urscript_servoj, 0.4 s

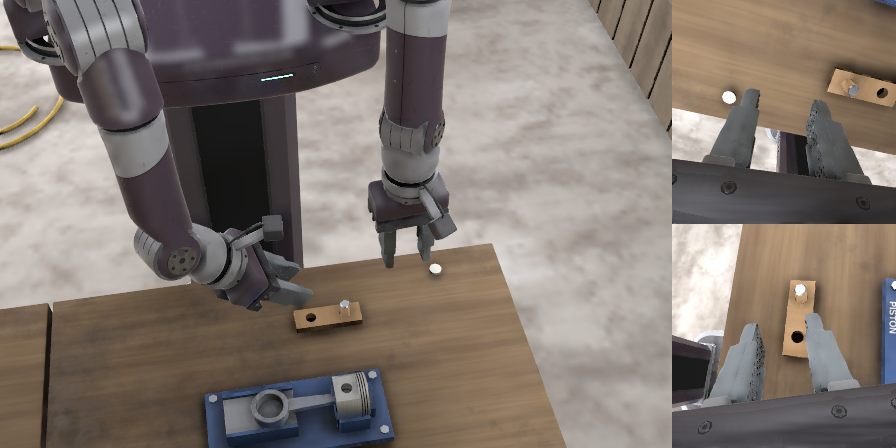R joints -19 31 77 59 81 44 19, 322 62 96, -17 67 -73, 97 24 -1, 36. L joints 6 7 72 96 137 -1 41, 316 218 127, 7 2 -100, 7 -100 -1, 40. Torso joints 859. Base. Camera 1012 3 1052, -63 11 -77, 17 99 0
servoj([-0.3277, 0.5461, 1.3475, 1.0254, 1.4132, 0.7671, 0.3304]) # right
rq_move(158) # right
servoj([0.1036, 0.1190, 1.2578, 1.6794, 2.3909, -0.0117, 0.7117]) # left
rq_move(145) # left
set_torso([0.859])
set_base([0.000, 0.000, 0.0000])

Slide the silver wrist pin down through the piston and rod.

servoj([-0.4849, 0.6945, 1.2643, 0.9020, 1.4919, 0.7319, 0.4109]) # right
servoj([0.4738, 0.0794, 1.4106, 1.6597, 2.0972, 0.2438, 0.3931]) # left
